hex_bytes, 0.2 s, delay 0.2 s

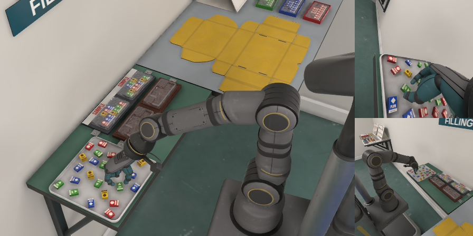R -151 1000 719, 0 100 0, -98 0 -18, 13, tips 13 21 105, 13 57 105, 5 37 62. Base. Camera 1829, 1 72 69, 100 -1 0

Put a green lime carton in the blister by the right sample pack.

7F4807819800800800D65800800800800800800800800800800800800
